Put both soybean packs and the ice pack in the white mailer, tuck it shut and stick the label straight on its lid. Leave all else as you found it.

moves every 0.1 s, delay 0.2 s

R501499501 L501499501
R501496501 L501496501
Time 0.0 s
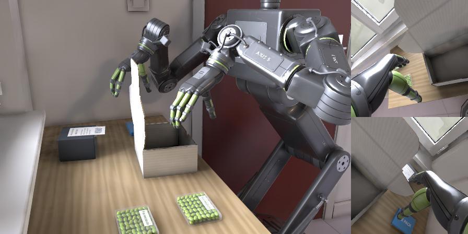C518 R461569528500600501410500455096t515488623i521606624m504606625r487607622l472604602e486573593 L509571461499600500589501546096t515512623i521394624m504394625r487393622l472396602e584549423

R501490501e500491500 L501489501e500491500
R500481501e500482500 L500481501e500482500
R500475501e499477499 L500475501e499478500
R501475501e498477498 L501475501e498478500
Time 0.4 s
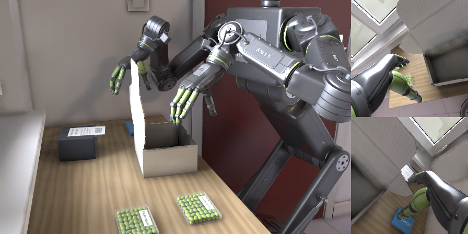C518 R461565528500600501410500455096t515488623i521606624m504606625r487607622l472604602e486569593 L509567461499600500589500546096t515512623i521394624m504394625r487393622l472396602e584545423

R501478501e499479499 L501477501e499479500
R501480501e500481500 L501480501e500481500
R501481501e501482500 L500482501e501482500
R501486501e503484503 L500487501e503484501
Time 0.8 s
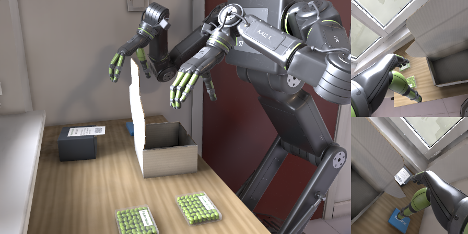C518 R461555528500600501410501455096t515488623i521606624m504606625r487607622l472604602e486560593 L509557461500600500589500546096t515512623i521394624m504394625r487393622l472396602e584535423

hold
hold
hold
hold
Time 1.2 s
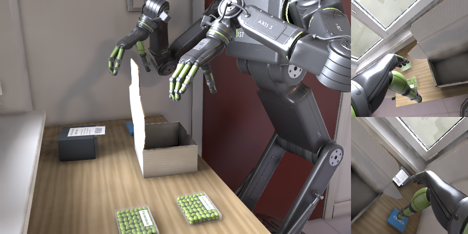C518 R461552528500600501410501455096t515488623i521606624m504606625r487607622l472604602e487556594 L509554461500600500589500546096t515512623i521394624m504394625r487393622l472396602e585531423

hold
L501498501 B499501499
B497507495
B494517488
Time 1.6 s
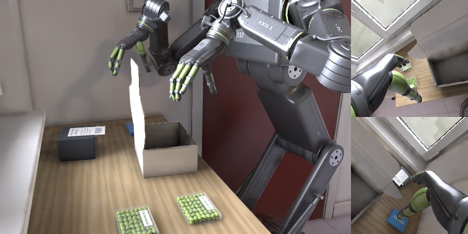C518 R461552528500600501410501456096t515488623i521606624m504606625r487607622l472604602e487556593 L509554461500600500589500546096t515512623i521394624m504394625r487393622l472396602e585531423

B491528481
R504498496 B488537474
B485544469
B483550465
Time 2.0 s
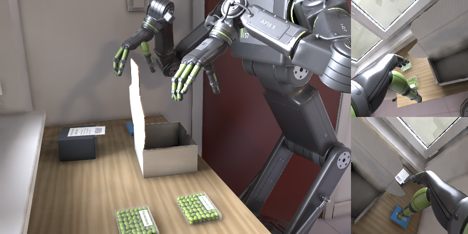C518 R468552527500600500408501460096t515488623i521606624m504606625r487607622l472604602e497556590 L512554458500600500591500541096t515512623i521394624m504394625r487393622l472396602e586531415

B482554462
B482558459
B481559458
B481559458
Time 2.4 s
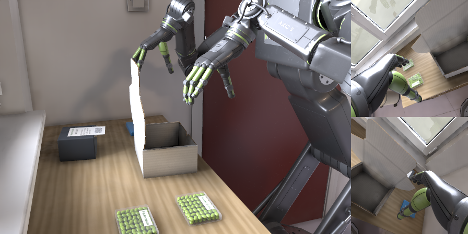C518 R483552522500600500404500471096t515488623i521606624m504606625r487607622l472604602e520556582 L520554448499600500595500530096t515512623i521394624m504394625r487393622l472396602e587531398

B482557460
B483553463
B484548466
B487541471
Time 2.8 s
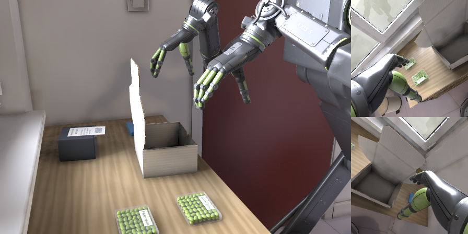C518 R499552514500600501401500484096t515488623i521606624m504606625r487607622l472604602e543556570 L526554437499600500598500518096t515512623i521394624m504394625r487393622l472396602e587531379

B489533477
B492523483
B495514490
hold
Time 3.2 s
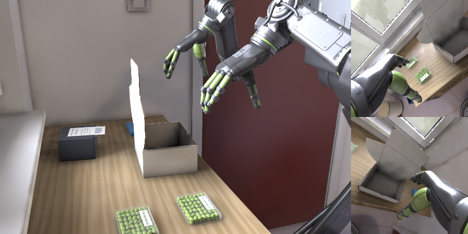C518 R507552509500600501400500491096t515488623i521606624m504606625r487607622l472604602e556556562 L528554430500600501599500511096t515512623i521394624m504394625r487393622l472396602e584531368

hold
R497503506e500497508 L499504501500499500500 B500500500
R493507509499499500500e502494517 L497510499
R488513514499498500500e508498522 L493519496501498500500
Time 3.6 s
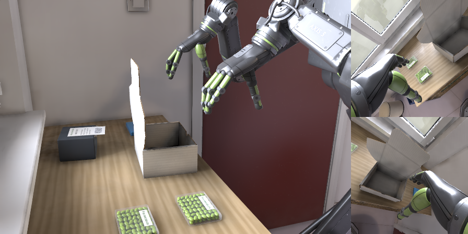C518 R507553510501600500400501492096t515488623i521606624m504606625r487607622l472604602e557555563 L528555430500600500599500511096t515512623i521394624m504394625r487393622l472396602e584532367

R481520520499497500500 L489527496502496501500
R475526528498497500500 L485535496503495501500
R471530533497497500500 L483540497503495501500
R469531535497496500500 L482542497502494501500
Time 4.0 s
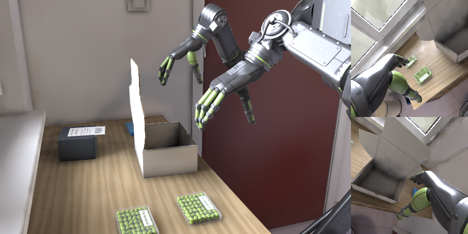C518 R499561518501600499401501488096t515488623i521606624m504606625r487607622l472604602e562556572 L523567428499600503599500516096t515512623i521394624m504394625r487393622l472396602e588537367

R469531534498496500500e513505509 L482542496502494501500
R470531533498497501500 L483542495503494501500
R470531533498497501500 L483541495503494501500
R469531534498496501500 L485537496502495501500
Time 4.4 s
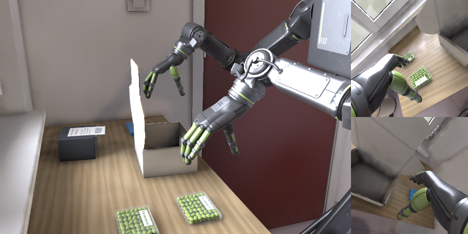C518 R485576533502600495402501482096t515488623i521606624m504606625r487607622l472604602e568557577 L514586426498600507597500524096t515512623i521394624m504394625r487393622l472396602e590544370

R469531534498496500500 L487531497502496501500e498510508
R469531534498497500500 L491522498501497501500
R469529532498497501500 L495513498501498501500
R472526529499497501500 L498505499
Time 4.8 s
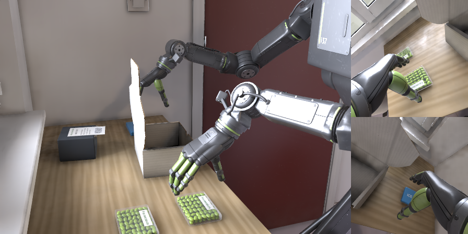C518 R471590548503600492403501476096t515488623i521606624m504606625r487607622l472604602e565555577 L508600425497600509595500530096t515512623i521394624m504394625r487393622l472396602e590549374

R477522525499497501500
R484515517 L501498500
R490509510500499501500
R496503504
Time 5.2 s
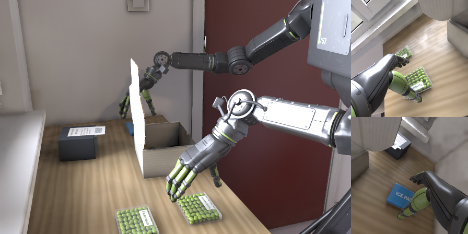C518 R461601559504599489404500472096t515488623i521606624m504606625r487607622l472604602e557550572 L508602425497599510595500531096t515512623i521394624m504394625r487393622l472396602e590550374

hold
hold
hold
hold
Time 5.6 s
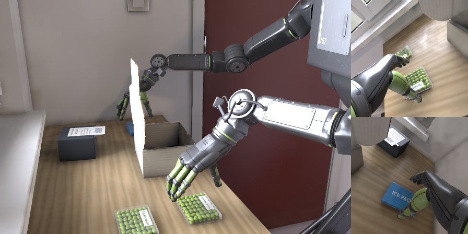C518 R460602560503599490404500471096t515488623i521606624m504606625r487607622l472604602e556549571 L508601425497599510595500531096t515512623i521394624m504394625r487393622l472396602e590550374

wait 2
R502497499 L501498499
hold
L501498500
R501499500
hold
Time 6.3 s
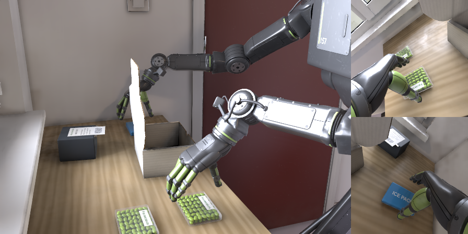C518 R460602560503599490404500472096t515488623i521606624m504606625r487607622l472604602e556549571 L508601425497599510595500531096t515512623i521394624m504394625r487393622l472396602e590550374

R501500500t500502500i500499500r500495500l500497502 L501501500t500498500i500501500r500505500l500503502
R502504500t500506502i500497501m500498500 L502504500t500494502i500503501m500502500
R503509499t500504501i500497501m500496500 L503510499t500496501i500503501m500504500
R503515499500501500500i500497501m500496500 L502516499500501500500i500503501m500504500
R503518499m500497500 L502518500m500503500
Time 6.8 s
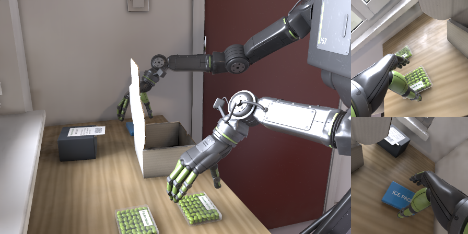C518 R460604560503599490404500471096t515492624i521603625m504604625r488602622l472602604e556550571 L508604424497599510595500531096t515508624i521397625m504396625r488398622l472398604e590551374

R502517499 L502517500
R502512500 L501513500
R501507500 L501508500
R502503500 L501503500
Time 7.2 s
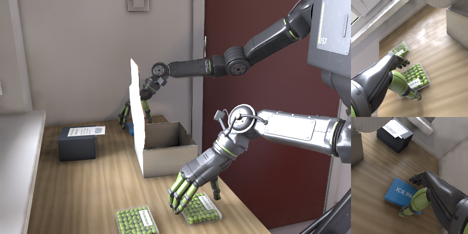C518 R461611560503599490404500472094t515493624i521601626m504601625r488602622l472601604e556551568 L508611424497599510595500530094t515507624i521399626m504399625r488398622l472399604e592554376

hold
hold
hold
Rt500505500i500496500m500495500r500495500l500496502 L501498500t500495500i500504500m500506500r500505500l500504502
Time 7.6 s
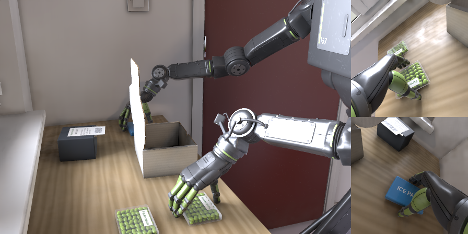C518 R461613560503599490404500472094t515493624i521601626m504601625r488602622l472601604e556551568 L508612424496599510595501530094t515507624i521399626m504399625r488398622l472399604e592554376

L502497500
Rt500505500i500496500m500495500r500495500 L501497500t500495500i500504500r500505500
Rt500504500i500497500m500495500r500495500l500498501 Lt500495500i500503500m500505500r500505500l500502501
Rt500505500i500496500m500495500r500495500l500498501 Lt500495500i500504500m500505500r500505500l500502501
Rt500505500m500495500r500495500l501497501 Lt500495500m500505500r500505500l500503501
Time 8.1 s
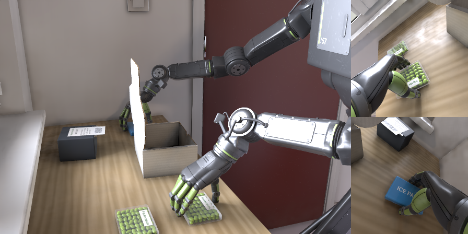C518 R461613560503599490404500472081t515499624i521596626m504595625r488595622l472597606e556551568 L508612424497599510595500530081t515501624i521404626m504405625r488405622l472403606e592554376

Rt500505500i500497500m500495500r500495500l501496502 Lt500498500i500503500m500501500r500505500l501504502
Rt500505500i500497500m500495500r500495500 Lt499500500i500503500r500505500
Rt500499500i500497500m500501500r500501500l500490502 Li500503500r500499500l500510502
Ri500497500m500501500r500501500 Li500504500r500499500
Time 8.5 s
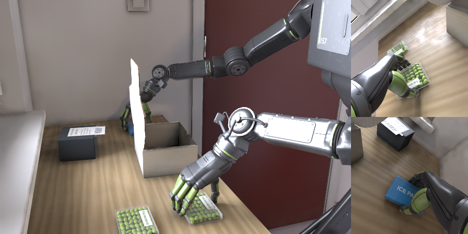C518 R461613560503599490404500472073t516503624i521591626m504590625r488590622l473593608e556551568 L508612424497599510595500530077t516499624i521408626m504408625r488410621l472407608e592554376

Ri500497500 Lt500497500i500499500m500501500r500501500l500501500
Ri500497500l500501500 L501498499t501491501i500501500m500502500r500501500
Ri500501500 L501495499t501487501i500504500m500503500r500502500l500497500
R501498500t499506501i500499500m500499500r500499500 L501491500i500506500m500504500
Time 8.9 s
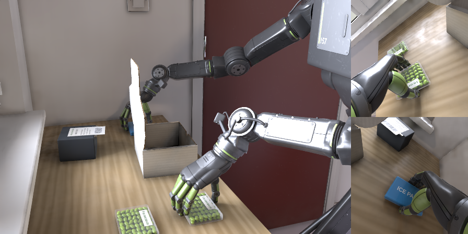C518 R461613560503599490404500472074t516501624i521589626m504591625r488591622l472586609e556551568 L508611424497599510595500530076t515499624i521408626m504408625r488409621l472412609e592554376

R501496500t500511501i500497500m500497500 L500482501t500488500i500507500
R501492499t500513500i500495500r500498500 L500473503
R501484499i500494500m500497500 L497467510e487490500
R503475499i500493500m500496500l500499500 L494464518500501500500t499488500
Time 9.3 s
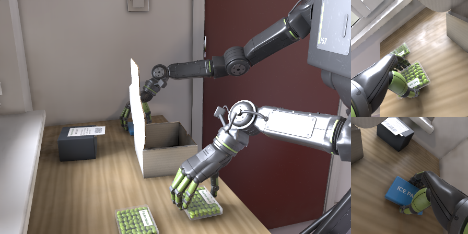C518 R461611560503599490404500472071t515504625i521590625m504590625r488590622l472587609e556551568 L508604425497599510595500530074t516498625i521409625m504409625r487409621l472411609e591552375

R506468497i500492500r500498500 L490468529
R512464494500501500500i500493500 L487473538500501500500
R520465489500502500500 L486478543499502500500
R527469485499502500500 L486483547
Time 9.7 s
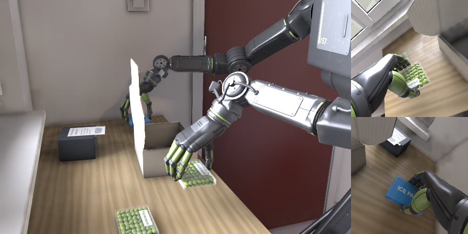C518 R463599559503599490404500473071t515503624i521589625m504590625r487590622l473586609e560552574 L504591437497599510596500529074t515498624i521409625m504409625r487409621l472411609e580550381

R530474483499502500500 L486488549500502500500e470500539
R528479483500502499500 L487493549e473498540
R521486487500501499500 L487496549500501501500e476499542
R513491491499501500500 L487499550500502501500e479499545
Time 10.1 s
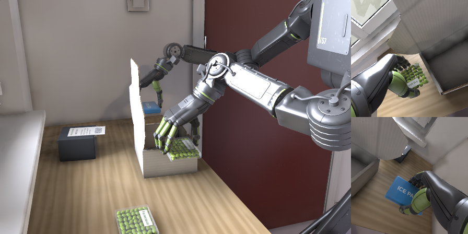C518 R475588552502599490403500477071t515503624i521589625m504590625r487590622l473586609e569555581 L497586459498600510596500526074t515498624i521409625m504409625r487409621l472411609e567550398

R507495496 L487499551e482497546
R503497498 L488498550501502500500e484494546
L490498544e488493542
L492498537500501501500e491492537
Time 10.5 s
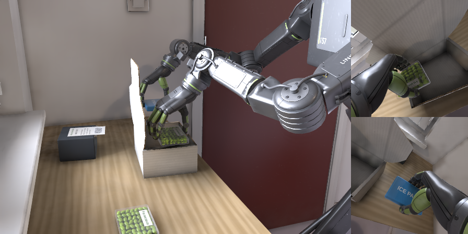C518 R478586550502599489402500478071t515503624i521589625m504590625r487590622l473586609e571556583 L491586481498600510597499524074t515498624i521409625m504409625r487409621l472411609e559549418

L495499526500501501500e494492526
L497498515e495492515
L499498507e497495507
hold
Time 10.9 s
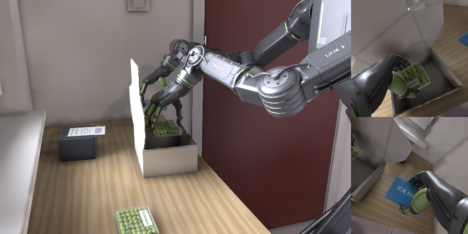C518 R478586550502599489402500478071t515503624i521589625m504590625r487590622l473586609e571556582 L488585494498600510597500522074t515498624i521409625m504409625r487409621l472411609e556546430

hold
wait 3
L501499498
hold
hold
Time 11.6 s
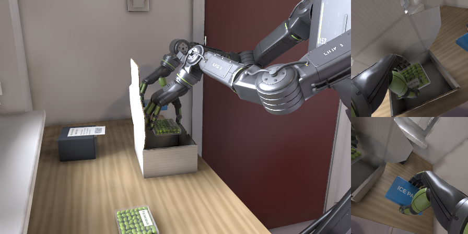C518 R478586550502599489403500478071t515503624i521589625m504590625r487590622l473586609e571556582 L488586495498599510597500522074t515498624i521409625m504409625r487409621l472411609e556545430

hold
L502504499
L502511499
L502521500e503504503
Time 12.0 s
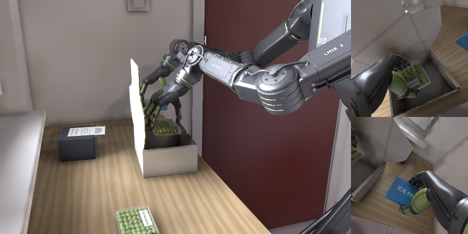C518 R478586550502599489403500478071t515503624i521589625m504590625r487590622l473586609e571556582 L488586495498599510597500522074t515498624i521409625m504409625r487409621l472411609e556546430

L502529501e501501502
L502534500e499498502
R501498499 L502534499e498497504
L501529499e499498506
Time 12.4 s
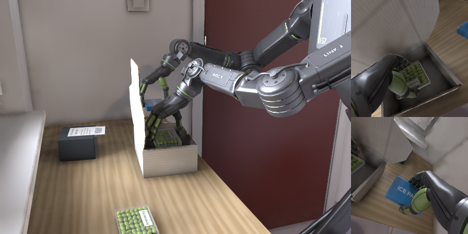C518 R478586550502599489403500478071t515503624i521589625m504590625r487590622l473586609e571556582 L488599495498600510597500522074t515498624i521409625m504409625r487409621l472411609e556547431

L501522499e500501507
L502513499
L502506499
L501502499
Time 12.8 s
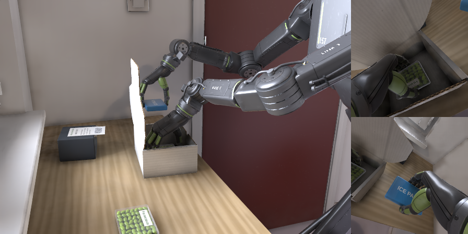C518 R478586550502599489403500478071t515503624i521589625m504590625r487590622l473586609e571556582 L488610495498599510597500522074t515498624i521409625m504409625r487409621l472411609e557547432

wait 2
Lt500491501i500505501m500503500
Lt500497500i500502500m500501500r500501500
Lt500501500i500499500m500499500r500499500l500499500
Lt500503500i500497500m500497500r500496500l500497499
Lt500505500i500495500m500494500r500494500l500495498
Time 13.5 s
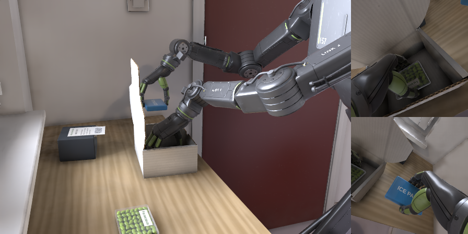C518 R478586550502599489403500478071t515503624i521589625m504590625r487590622l473586609e571556582 L488611495498600510597500522076t515499624i521408625m504408625r487409621l472411609e557547433

Lt500510499i500491500m500490500r500490500l500489495
Lt500507500r500492500
Li500496500
Li500499500
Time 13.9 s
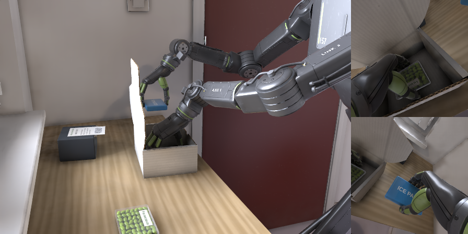C518 R478586550502599489403500478071t515503624i521589625m504590625r487590622l473586609e571556582 L488611495498599510597500522095t515509624i521399625m504399625r487399622l473402606e557547433

hold
L501498499
L501497499
L501494499
L501488499
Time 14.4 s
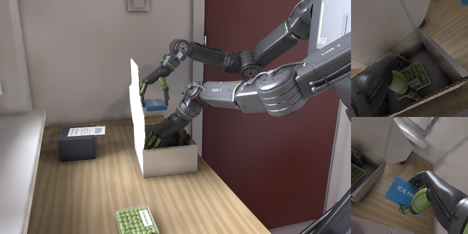C518 R478586550502599489403500478071t515503624i521589625m504590625r487590622l473586609e571556582 L488610495498599510597500522096t515509624i521398625m504398625r487397622l472400605e557547433

L501481499
L502470499
L502461499
R502498493 L504459493500499500500e492484488
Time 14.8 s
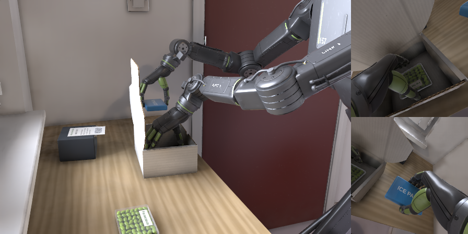C518 R478586550502599489403500478071t515503624i521589625m504590625r487590622l473586609e571556582 L488602495497599510597500522096t515509624i521398625m504398625r487397622l472400605e555545430

R504498486 L505461485e493484481
R506498475 L508471474e497489472
R508498464 L511482463500499499500
R509498454 L513491453
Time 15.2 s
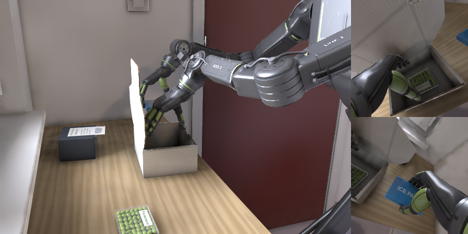C518 R479586545502599489402500478071t515503624i521589625m504590625r487590622l473586609e571558580 L490587489497599510597501523096t515509624i521398625m504398625r487397622l472400605e553539421

R510498449 L515497448500498500500
R511497447500499500500 L515500446500498500500e517499452
R511497448 L514500447e519496454
R511498449 L509501448500499499500e521496458
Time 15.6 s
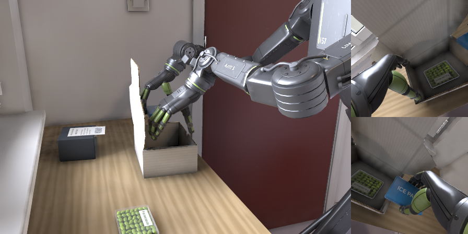C518 R483586523502599489403500477071t515503624i521589625m504590625r487590622l473586609e568562571 L496585467497599510597501526096t515509624i521398625m504398625r487397622l472400605e559539400

R511499449 L503504450500498500500e521496465
R510499454 L493508453500498500500
R508498461 L484512455
R506498473 L477516456
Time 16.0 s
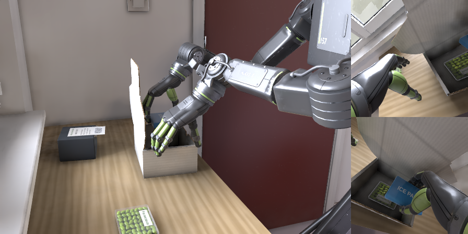C518 R487586501502599490403500477071t515503624i521589625m504590625r487590622l473586609e565564558 L496587444497599510596500528096t515509624i521398625m504398625r487397622l472400605e568537384

R504498484 L472517458500499500500
R502499493 L471517459
L471516460500499501500e497498502
L474515464
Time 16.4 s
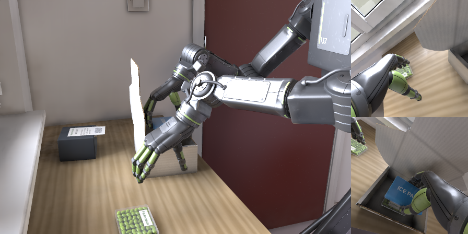C518 R489586492502599490403500477071t515503624i521589625m504590625r487590622l473586609e563565552 L485595425498599510596499529096t515509624i521398625m504398625r487397622l472400605e571537381

Rt501511500 L478512470499499501500
L485508478
L491504488
L497501495
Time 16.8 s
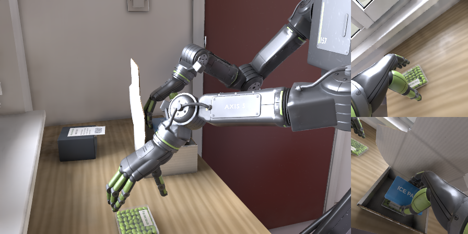C518 R488586492502599490403500477071t516503624i521589625m504590625r487590622l473586609e563565552 L475601411497599510595500530096t515509624i521398625m504398625r487397622l472400605e569537383

L500499499
hold
hold
hold
hold
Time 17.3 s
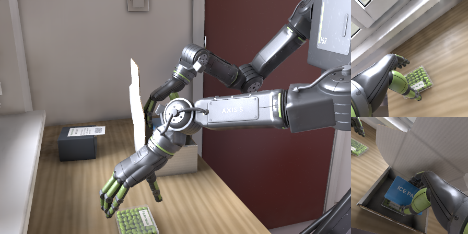C518 R488586492502599490403500477071t516504624i521589625m504590625r487590622l473586609e563565552 L474601410497599509595500530096t515509624i521398625m504398625r487397622l472400605e569537383

R501499502 L501499503
hold
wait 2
R501505501 L502502501t500499500i500501500m500501500r500501500
R501513501 L502506500
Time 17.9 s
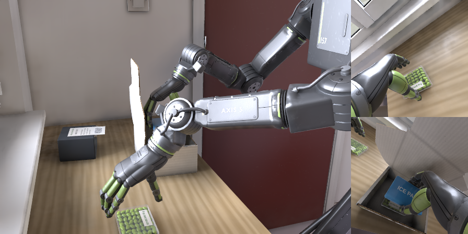C518 R488586493502599489403500477071t516504624i521589625m504590625r487590622l473586609e564565553 L474601410497599509595500530096t515509624i521398625m504398625r487397622l472400605e569537383

R501525500 L502513500
R501534500 L502517500
R501534500 L502518501
R501529500 L502514500
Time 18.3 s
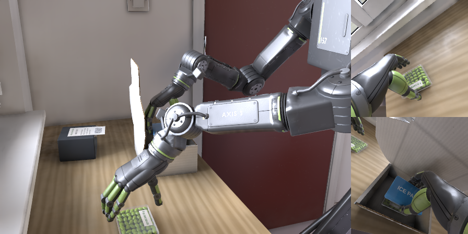C518 R488595493503599490403500477071t516504624i521589625m504590625r487590622l473586609e567568553 L474606410497599510595500530094t515508624i521399625m504398625r487398621l472400605e569540385

R501519500500501500500 L501509500
R501509501e500500501 L501505501
Rt499511500m500497499
R500499501
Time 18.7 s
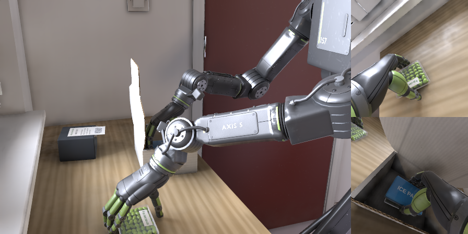C518 R488606492503599490402500478071t516504624i521589625m504590625r487590622l473586609e569570552 L474612410496599509595501530094t515508624i521399625m504399625r487398621l472400605e569542387

hold
hold
Rt500508500i500495500m500498500 L502498501t500494500i500505500m501506501r500505500l500505502
Rt500503500i500498500m500499500r500499500 L502496501
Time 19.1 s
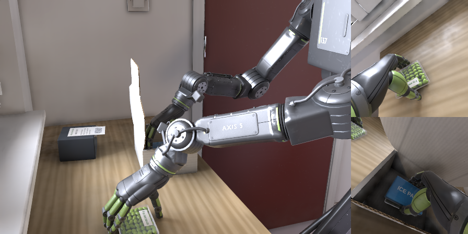C518 R488607493503599490402500478071t515504624i521589625m504590625r487590622l473586609e569569552 L474612410496599509595501530094t515508624i521399625m504399625r487398621l472400605e569542387

R501497500t500499500i500501500m500501500r500501500l500501500 L501495501t500495500i500505500r500505500l500505502
R501495501t500497500i500503500m500503500r500504500l500502500 L501496501t500495500i500505500m500505500r500505500l499506502
R501490501t500495500i500505500m500505500r500506500l500504499 Lt500494500i500505500r500505500l499506501
R501485501t500489500i500512500m500512500r500510500l500514495 Lt500494500i500505500m500504500r500505500l499503500
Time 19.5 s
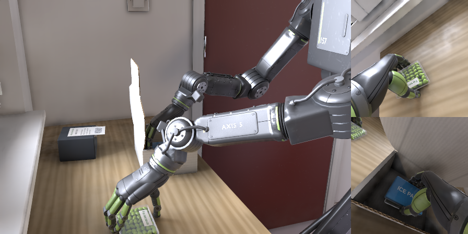C518 R488606492503599490402500478075t515501624i521591625m504591625r487591622l472588609e569569552 L474611410497600509595500530080t515501624i521406625m504405626r487405621l473411609e569542386

R502476501t500491500m500510500r500509500 Lt500499500i501500500m500505500r500505500l499499499
R502468502r500506500 Li500499500r500505500
R501464508 Lt499494500i500502500m500499499r500501500l499494498
R501464515r500501500 Lt500488501i500505501m500499500
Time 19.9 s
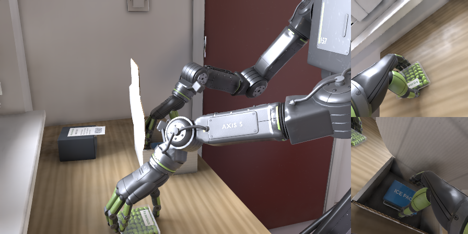C518 R489596493502599490402500478096t515491624i521603625m504602625r487602622l472600604e567568553 L474611410497600509595500530077t516500624i521408625m504409626r487410621l473417611e569542386

R501471526 Lt500484501i500507501m500501500r500501500
R499478536 Lt500487500m500503500l499496499
R499485544 L501495501m500504500
R500490548500499500500 L501491501
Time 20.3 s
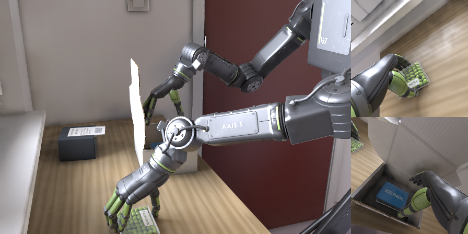C518 R488583503502599490402500478096t515491624i521603625m504602625r487603622l473601604e565564560 L474611410497599509595500530074t516497625i521408626m504407625r487408621l473414610e569541386

R505493548499497501500 L502481501e498490494
R511494546497495502500t500501500 L504473503
R518495543495492504500 L507469509
R525497540493490505500 L513469517
